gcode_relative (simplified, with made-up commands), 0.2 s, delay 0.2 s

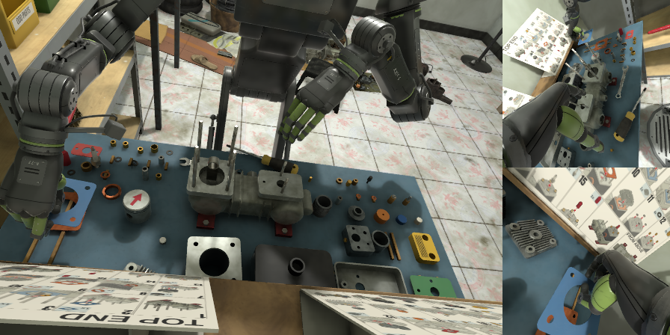R 592 -413 119, -1 -11 -99, 100 0 -1, 5, tips 18 32 107, 18 59 108, 6 44 67, -10 41 60, -22 41 54. L 328 41 200, 0 0 -100, -64 77 0, 96, tips 15 12 123, 21 -106 124, 4 -106 125, -13 -107 122, -28 -104 102. Base. Camera 892 -154 662, -66 13 -74, -1 98 18

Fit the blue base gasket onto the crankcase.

T1 G91 G1 X-20.4 Y33.7 Z22.8 A1.2 B0.3 C-0.2 S0.0
